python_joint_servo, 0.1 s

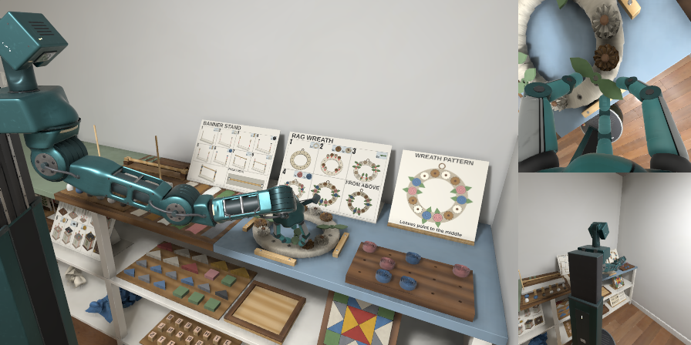R joints 11 64 40 58 -92 98, 709 18 942, 18 28 -94, -19 -93 -32, 44, tips 0 -47 153, 25 15 157, -12 7 152. Torso joints 585. Base. Camera 557 -905 1535, 5 92 -38, 100 -5 0
arm.servo_j([0.194, 1.125, 0.704, 1.015, -1.607, 1.718])
arm.gripper.move(0.044)
arm.move_thumb(0.000, -0.047, 0.153)
arm.move_index(0.025, 0.015, 0.157)
arm.move_middle(-0.012, 0.007, 0.152)
torso.move(0.585)
base.move(0.000, 0.000, 0.000)

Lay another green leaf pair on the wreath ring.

arm.servo_j([0.200, 1.108, 0.721, 1.037, -1.600, 1.845])
arm.gripper.move(0.029)
arm.move_index(0.019, 0.011, 0.155)
arm.move_middle(-0.008, 0.005, 0.150)
